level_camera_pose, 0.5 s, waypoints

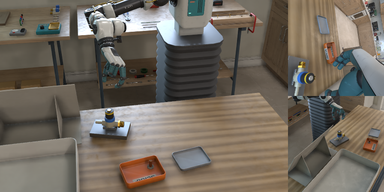R -135 711 1215, -28 89 -35, 79 1 -61, 57, tips 15 11 124, 24 83 125, 6 83 125, -10 40 66, -21 39 60. Base. Camera 945, 0 54 84, 100 0 0
R466678554472589465579501439057t500500500i500500500m500500500r500500500l500500500 B500500500

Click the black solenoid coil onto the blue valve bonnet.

done
